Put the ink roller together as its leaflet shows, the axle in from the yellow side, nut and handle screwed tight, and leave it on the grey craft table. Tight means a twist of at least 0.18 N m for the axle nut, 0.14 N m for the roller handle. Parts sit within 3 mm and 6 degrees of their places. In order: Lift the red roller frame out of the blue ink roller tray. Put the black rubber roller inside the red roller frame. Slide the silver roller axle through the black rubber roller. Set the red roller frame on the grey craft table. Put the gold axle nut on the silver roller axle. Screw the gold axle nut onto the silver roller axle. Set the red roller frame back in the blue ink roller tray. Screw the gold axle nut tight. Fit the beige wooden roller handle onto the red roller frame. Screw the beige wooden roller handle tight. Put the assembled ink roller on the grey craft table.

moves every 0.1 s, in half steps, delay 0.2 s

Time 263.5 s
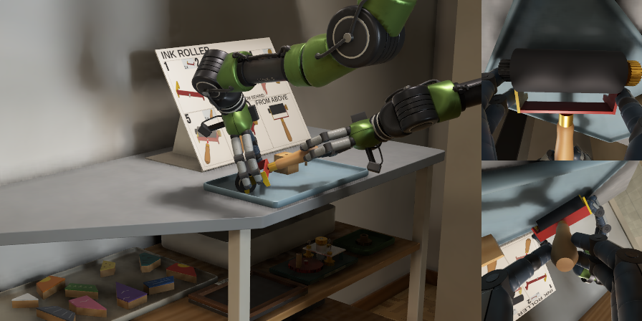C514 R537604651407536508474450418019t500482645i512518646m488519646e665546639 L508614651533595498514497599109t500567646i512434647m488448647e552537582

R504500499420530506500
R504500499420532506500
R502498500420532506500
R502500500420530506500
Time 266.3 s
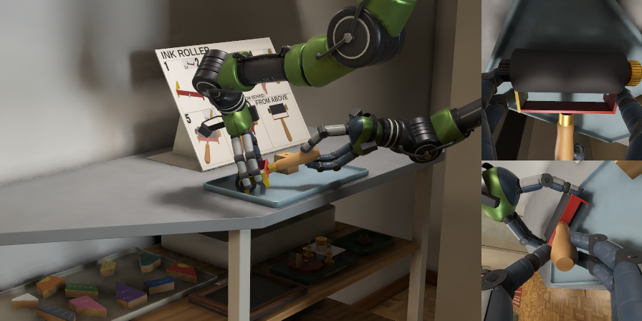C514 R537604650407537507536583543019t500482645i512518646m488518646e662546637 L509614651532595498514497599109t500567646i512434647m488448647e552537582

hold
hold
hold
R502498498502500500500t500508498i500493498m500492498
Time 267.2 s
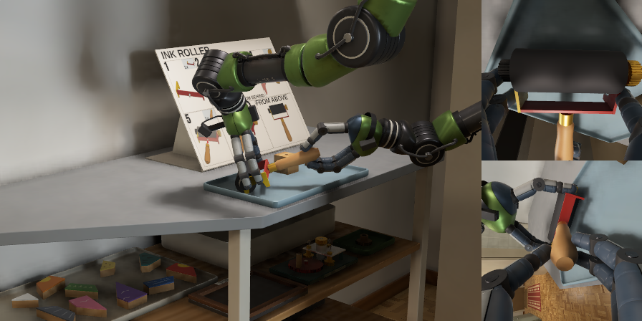C514 R537604650407536508537586535023t500480645i512520647m488520646e662546637 L508614651532595498514497599109t500567646i512434647m488448647e552537582

R504500497566474496500m500503500
R502500498594464493500t500498500i500502500
R502502500612458490500t500498500
R502502500618454489500t500498500
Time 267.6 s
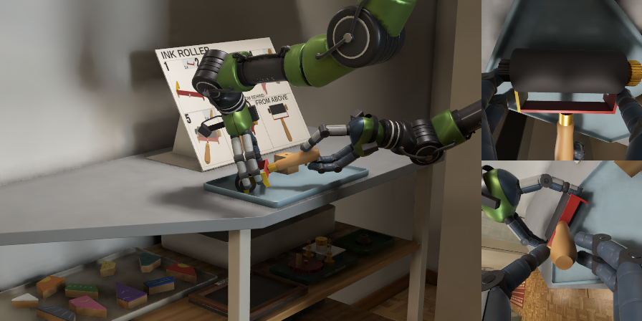C514 R537604650407535508532573561028t500478645i512523647m488523647e662546637 L508614651532595498514497599109t500567646i512434647m488448647e552537582

R504502501618454489500
R504502501620454489500
R504502501620454489500t500499500
R502500502620454489500
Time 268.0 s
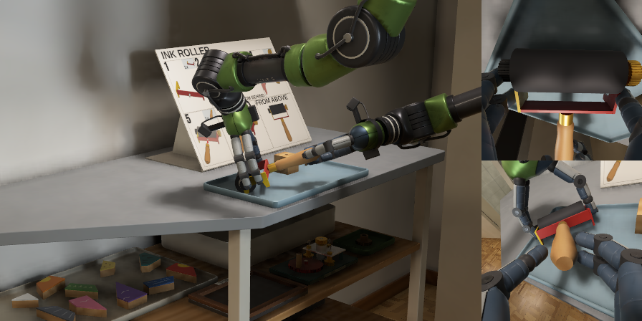C514 R537605650407535508512511599031t500476645i512524647m488524647e663546636 L508614651532595498514497599109t500567646i512434647m488448647e552537582

R502500502620454489500
R502500502620456489500
R502500502620456489500
R502498502618456489500
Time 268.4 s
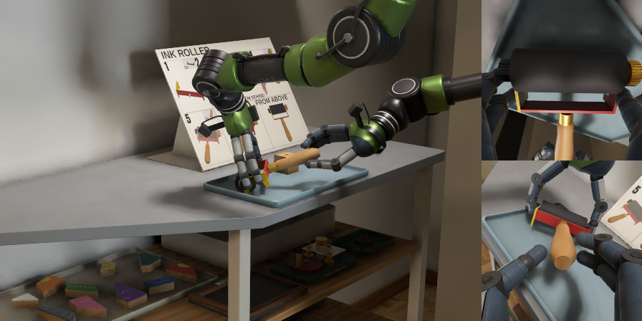C514 R538605650407535507484441579032t500475645i512524647m488524647e665546636 L508614651532595498514497599109t500567646i512434647m488448647e552537582

R502498502620456489500
R500496502620456491500 Lt500476504
R500496502620456491500
R500496502620456491500
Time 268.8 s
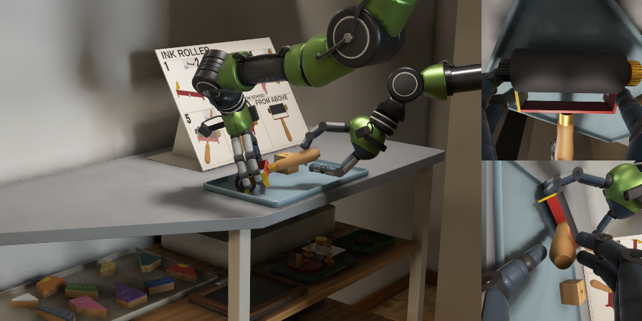C514 R538605651407535507465407503032t500475645i512524647m488524647e666546637 L508614651532595498514497599109t500567646i512434647m488448647e552537582

R502496502620456491500
R500496500620456491500
R500496500620456491500
R500496500620456491500
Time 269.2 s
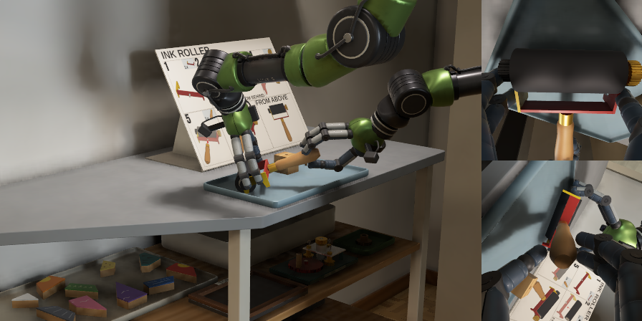C514 R538605651407536507468428439032t500475645i512524647m488524647e666546639 L508614651532595498514497599109t500567646i512434647m488448647e552537582

R502496500621456493500
R502496498621456493500
R501496496619454493500
R501496496618454491500
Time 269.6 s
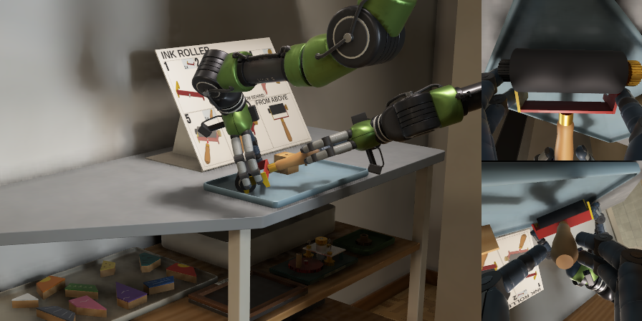C514 R537605651407536508492501400032t500475645i512524647m488524647e665546639 L508614651532595498514497599109t500567646i512434647m488448647e552537582

R502496498620454491500
R501496496617456493500
R501498496593464496500
R503500495564474497500
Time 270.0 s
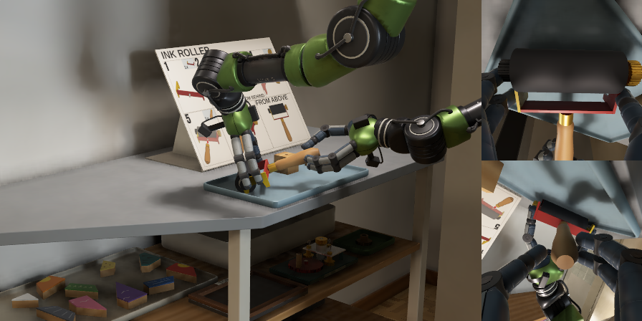C514 R537604651407536508520567428032t500475645i512524647m488524647e663546639 L508614651532595498514497599109t500567646i512434647m488448647e552537582

R504500497536486498500
R502498498518492499500
R502498500508496501500
hold
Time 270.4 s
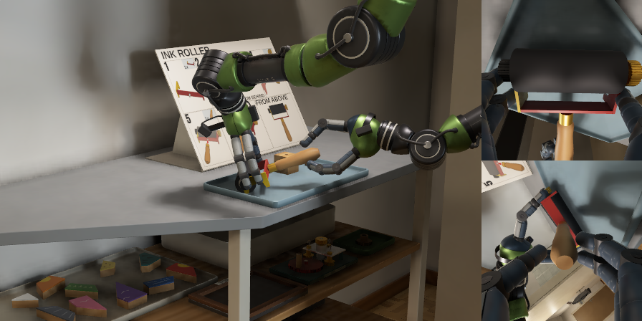C514 R537605651407536508528584454032t500475645i512524647m488524647e662546638 L508614651532595498514497599109t500567646i512434647m488448647e552537582

R502498500
hold
hold
R502498498498502500500t500508500i500495500m500495500
R502500498494504501500t500510500
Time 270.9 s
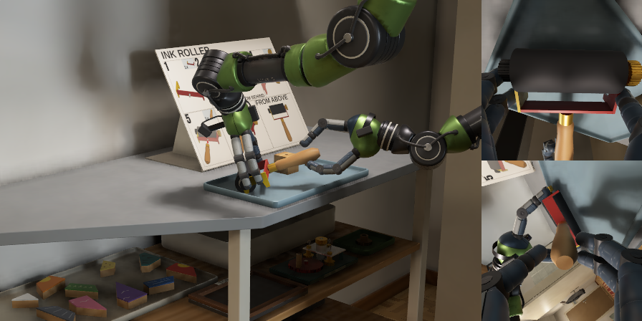C514 R537604651407535507529585456031t500475645i512523647m488524647e662546638 L508614651532595498514497599109t500567646i512434647m488448647e552537582

R502500498482508503500t500504500i500495500m500495500
R502500500468512504500i500499500m500495500
R500498500450518505500t500503499i500498499m500498499
R500498500438522505500t500509497i500495498m500496498
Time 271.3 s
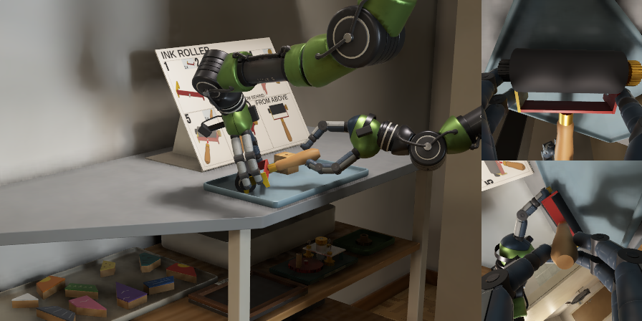C514 R537605651407535508526581447022t500480646i512520647m488519647e662546638 L508614651532595498514497599109t500567646i512434647m488448647e552537582

R502500500430526505500t500514495i500492497m500493497
R504500499424528506500t500510497i500493498m500494498
R504500499422530506500
R502500500422530506500t500508497
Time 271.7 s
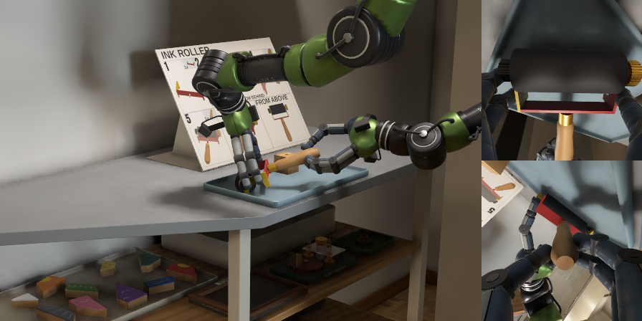C514 R537605651407535507513553416019t500483645i512520646m488519646e663546639 L509614651532595498514497599109t500567646i512434647m488447647e552537582

R502500500422530506500
R502500500422530506500
R502498500420530506500
R502498500420530506500
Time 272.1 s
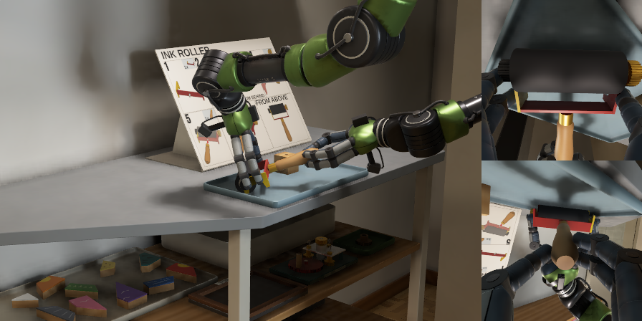C514 R537605651406535508494507400020t500483645i512520646m488519646e664546639 L509614651532595498515497599109t500567646i512434647m488448647e552537582

R502500500420530506500
R504500499422528506500
R504500497422528506500
R504500497422528506500
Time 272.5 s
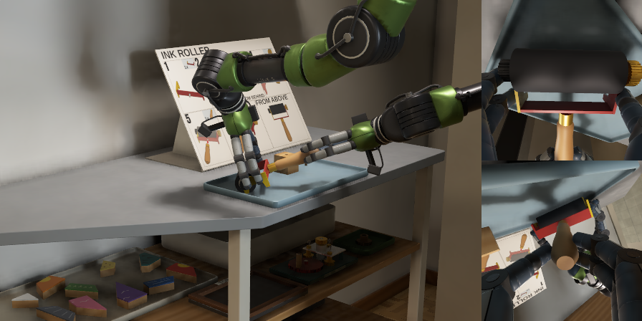C514 R537605651406534508477459412020t500483645i512520646m488519646e665546639 L508614651532595498514497599109t500567646i512434647m488448647e552537582

R502500498422530506500
R502500498422528506500
R502498498420528506500
R504500497420528506500
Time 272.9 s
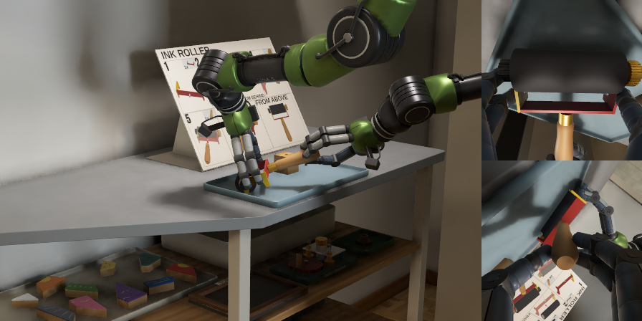C514 R537605651407535508467423446020t500483645i512520646m488519646e666546638 L508614651532595498514497599109t500567646i512434647m488448647e552537582

R502498498420530506500
R502500498420530506500
R502498500420528506500
R502498500420528506500
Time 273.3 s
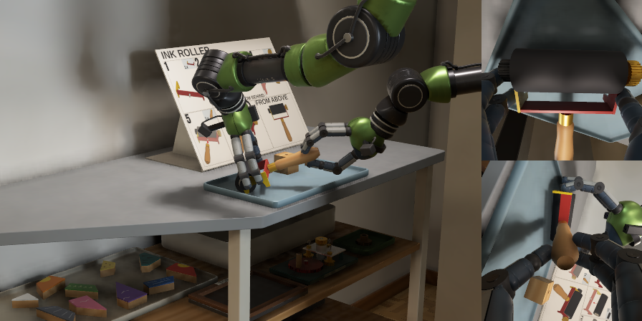C514 R537605651407535508465406502020t500483645i512520646m488519646e666546637 L508614651532595498514497599109t500567646i512434647m488448647e552537582

R502498498420528506500i500492497m500493498
R504498497420530506500t500510497i500491497m500492498
R504500497418530507500t500511496i500490497m500491497
R504500497418530509500t500512496i500489497
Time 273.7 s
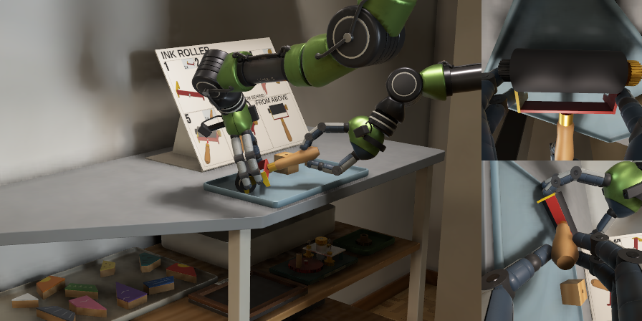C514 R537605651407535508474419552019t500483645i512520646m488518646e665546636 L508614651533595498514497599109t500567646i512434647m488448647e552537582

R502498498418530509500
R502498498418530507500
R502498498416530507500
R502500500416532507500
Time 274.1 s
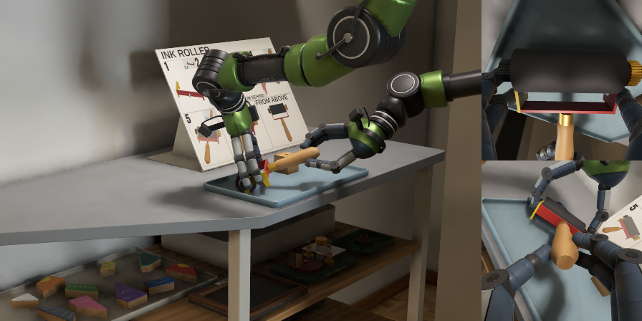C514 R537605650407535508488449585019t500483645i512519647m488518646e664546636 L508614651532595498514497599109t500567646i512434647m488448647e552537582

R502498500416532509500
R502498500416532509500
R502498498416530509500
R502498498416530507500
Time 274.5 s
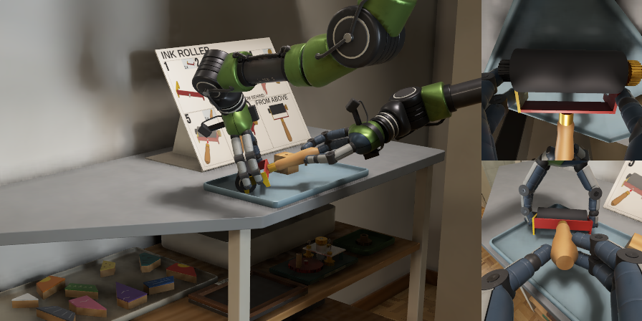C514 R537605650407535508508498600019t500483645i512519647m488518646e663546636 L508614651532595498514497599109t500567646i512434647m488448647e552537582

R502498500416532507500
R502498500418532509500t500508498i500493498m500495499
R502498500420530508500
R502496500424528508500t500508497
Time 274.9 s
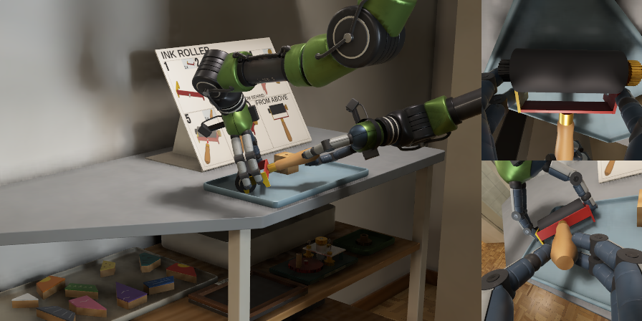C514 R537605650407535508525548584019t500482645i512519647m488518646e662546637 L508614651532595498514497599109t500567646i512434647m488448647e552537582

R502496500430526506500
R502498500438524505500
R502498500450520505500
R502498500460516505500
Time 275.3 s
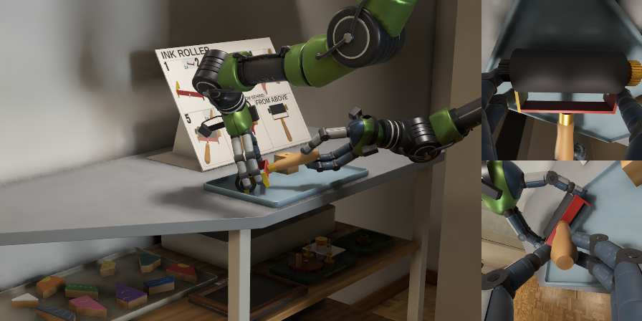C514 R537605650407535507534582546019t500482645i512519647m488518646e661546637 L509614651532595498514497599109t500567646i512434647m488448647e552537582

R502498500474510503500
R502498500488506502500
R502498500
hold
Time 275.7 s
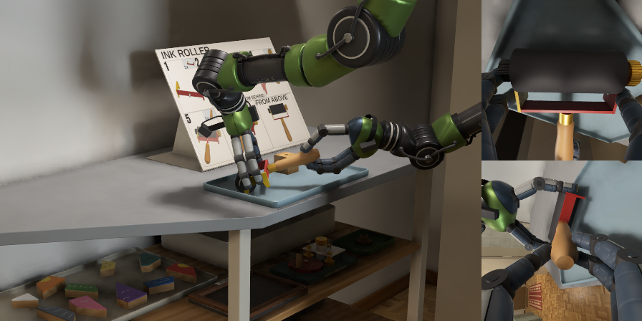C514 R537605650407535507535588532019t500482645i512519647m488518646e661546637 L508614651532595498514497599109t500567646i512434647m488448647e552537582

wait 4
R502496500
hold
hold
hold
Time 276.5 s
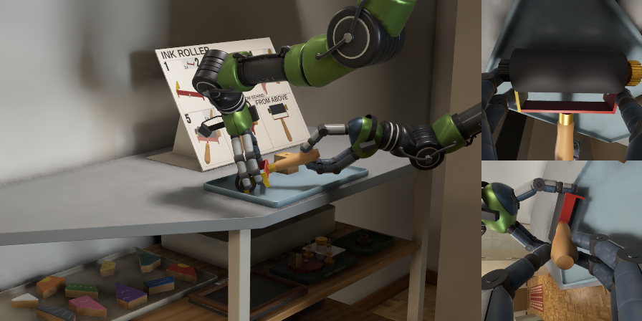C514 R537605650407535508535588532019t500482645i512519647m488518646e661546637 L508614651532595498514497599109t500567646i512434647m488448647e552537582

R504498499502498500500t500506498i500494498m500496498
R504498499504498499500t500502499i500498499m500499499
R504498499506498499500t500499500i500501500m500501500
R502500500510496500500t500498500i500502500m500502500 Lt500475504i500518503m500522499
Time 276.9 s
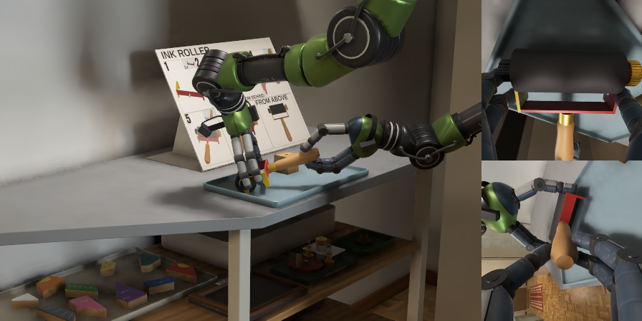C514 R537604650407535507535587533020t500482645i512520647m488519646e661546637 L509614651532595498514497599109t500567646i512434647m488448647e552537582

R502500500520492498500t500497500i500503500m500503500
R502500500536486498500t500496500i500504500m500504500
R502498500564474495500i500502500
R502500500592464494500t500497500i500501500
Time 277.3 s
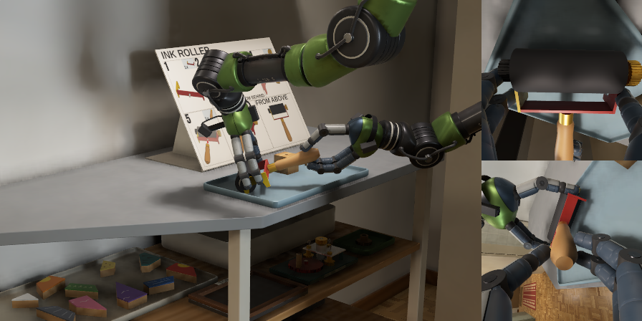C514 R537605650407535507535583545027t500479645i512523647m488522646e661546637 L508614651532595498514497599109t500567646i512434647m488448647e552537582

R502500500612458492500
R504502499618456491500
R504502499620454489500t500499500
R504502499620454489500
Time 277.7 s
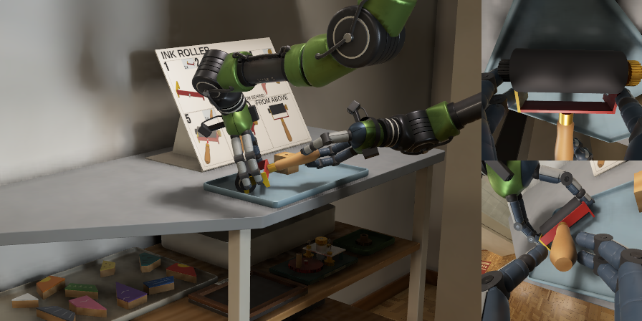C514 R537605650406534507518529594031t500476645i512524647m488524646e662546636 L508614651532595498514497599109t500567646i512434647m488448647e552537582

R504502501620454489500
R502502502620456489500
R502500502620456489500
R502500502620456491500
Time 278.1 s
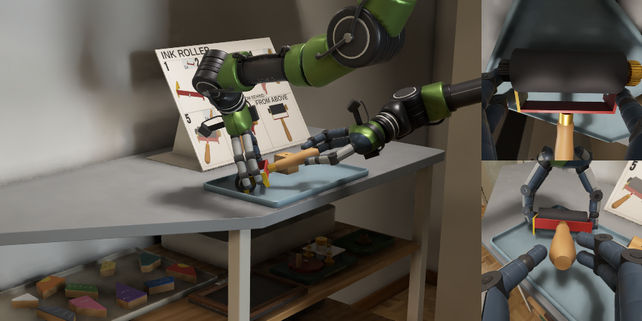C514 R537605650407535507491457590032t500475645i512524647m488524646e664546636 L508614651532595498514497599109t500567646i512434647m488448647e552537582

R502498502620456491500
R502498502620456491500
R502498502620456489500
R501498504620456491500
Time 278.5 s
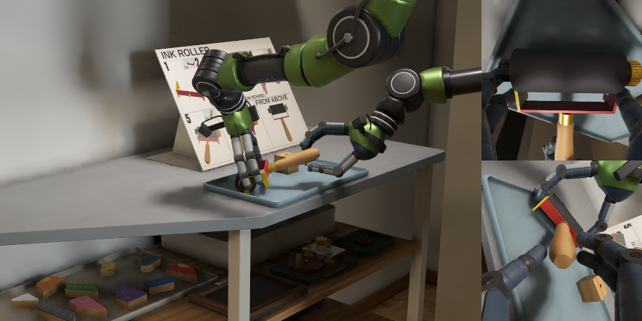C514 R537605651406535507469410532032t500475645i512524647m488524646e666546636 L508614651532595498514497599109t500567646i512434647m488448647e552537582

R501498504620456491500
R500496502620456491500
R502496500620456491500
R502496500621456493500
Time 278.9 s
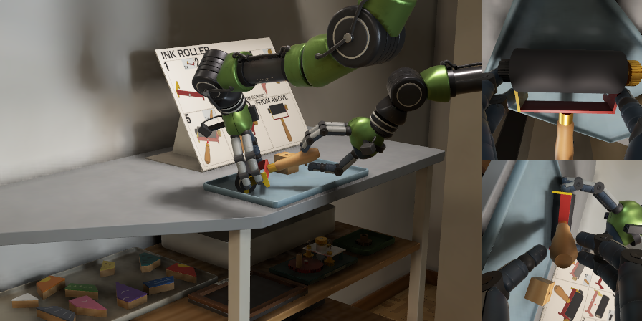C514 R537605651407535506465413464032t500475645i512524647m488524646e666546638 L508614651532595498514497599109t500567646i512434647m488448647e552537582

R500494500621456493500
R500494500621456493500
R500496498621456493500
R502496498621456493500
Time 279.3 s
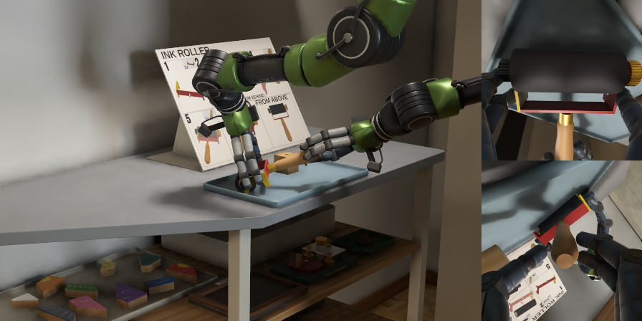C514 R537605651407536506480465409032t500475645i512524647m488524646e665546639 L508614651532595498514497599109t500567646i512434647m488448647e552537582

R501496496619456493500
R501496496619456493500
R501496496619454493500
R501498496617456493500
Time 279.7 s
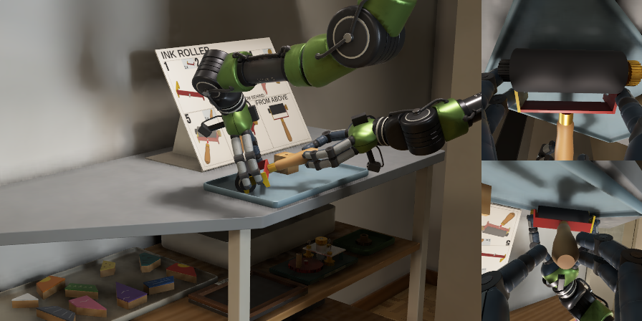C514 R537604651407536507510545411032t500475645i512524647m488524646e664546639 L508614651532595498514497599109t500567646i512434647m488448647e552537582

R501500496595464495500
R501500496566474496500
R502498498536484500500
R504498499518492499500
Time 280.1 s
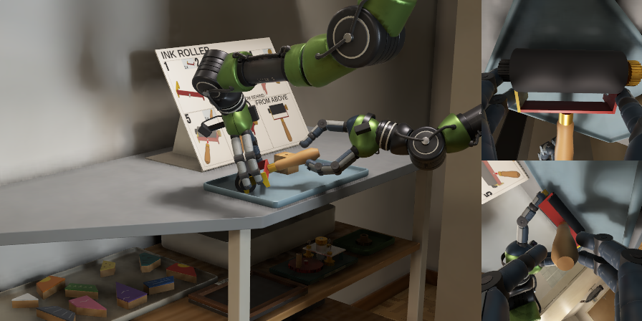C514 R537605651407535507527581448032t500475645i512524647m488524646e662546638 L508614651532595498514497599109t500567646i512434647m488448647e552537582

hold
hold
R502498498
hold
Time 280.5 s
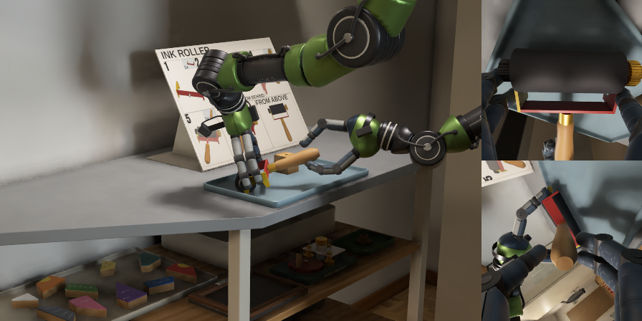C514 R537605651407536507529585455032t500475645i512524647m488524646e662546638 L508614651532595498514497599109t500567646i512434647m488448647e552537582

hold
R502498498498500502500t500504500i500495500m500496500
R502498498494502503500t500505500
R502500498482508503500i500495500m500496500
R500500498468512502500t500505500i500494500m500496500
R500498500452518503500t500505500i500498500m500496500
R502498500440522505500t500499500i500500499m500496500
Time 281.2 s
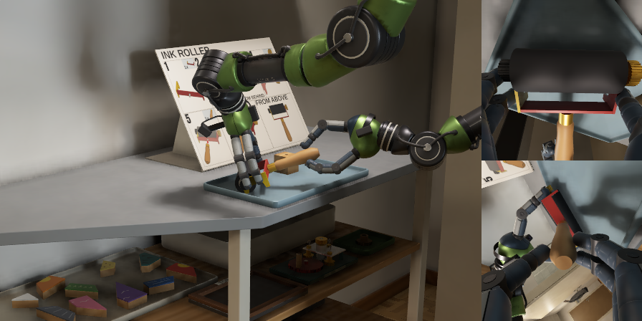C514 R537605651406535507526582449023t500479645i512520647m488520646e662546638 L508614651532595498514497599109t500567646i512434647m488448647e552537582

R502498500430528506500t500503499i500496499m500498500
R502498500424530506500t500508497i500492497m500495498
R502500500422530506500t500513495i500489497m500493497
R502500500422530506500t500510497i500493498
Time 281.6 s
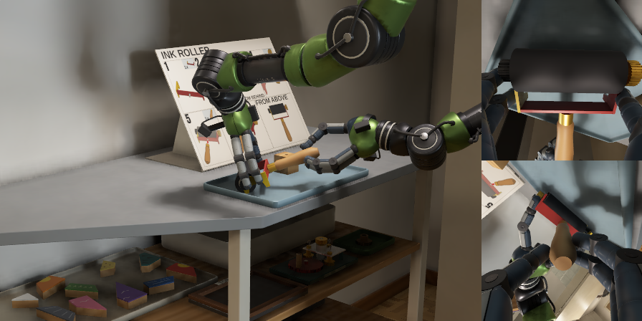C514 R537604651406534507515558420022t500480646i512518647m488518647e663546639 L508614651532595498514497599109t500567646i512434647m488448647e552537582

R502500500422530506500t500509497i500493498
R502498500422528506500i500492498
R502500500422528506500
R502500500420530506500t500509497
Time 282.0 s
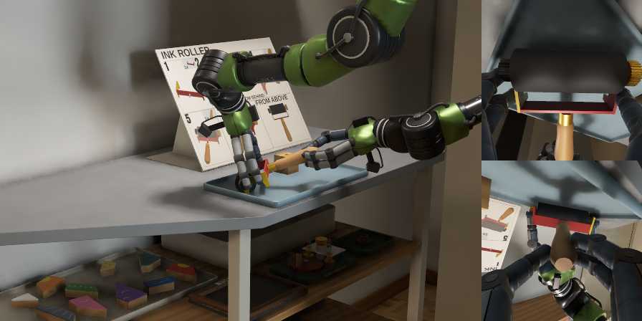C514 R537605651406534508497513401019t500481645i512517647m488518646e664546639 L508614651533595498514497599109t500567646i512434647m488448647e552537582

R502500500419530504500m500492497
R502498500419530504500t500510496
R502498500422528506500i500491497
R504500499422528506500t500511496i500490497m500491497
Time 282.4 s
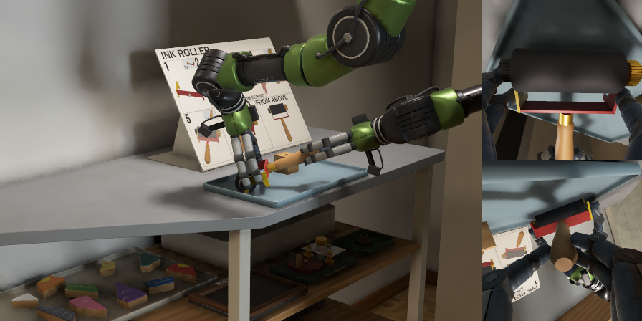C514 R537605651406535508480465409019t500481645i512517647m488518646e665546639 L508614651533595498514497599109t500567646i512434647m488448647e552537582

R504500499422528506500
R504500499422528506500t500512496m500490497
R502500500422530506500
R502500500420530506500i500489496
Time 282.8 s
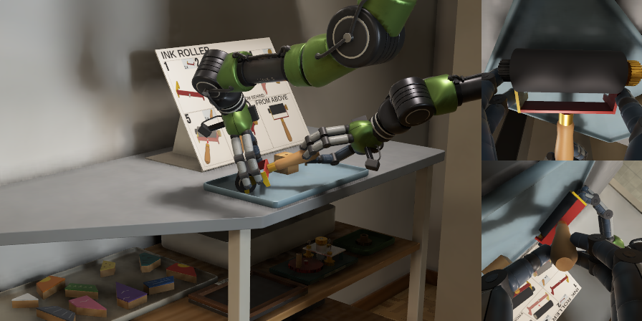C514 R537605651406534507467423446019t500482645i512518647m488518646e666546638 L508614651533595498514497599109t500567646i512434647m488448647e552537582

R502500500420530506500t500511496
R504500499420528506500
R504500499420528506500
R502498500420528506500
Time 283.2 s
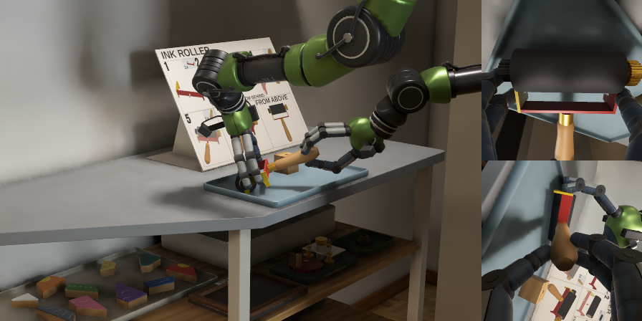C514 R537605651406534508465407489019t500482645i512517647m488518646e666546637 L508614651533595498514497599109t500567646i512434647m488448647e552537582

R502498500420530506500
R502500500418530507500
R504500499418530507500
R504500499418530507500
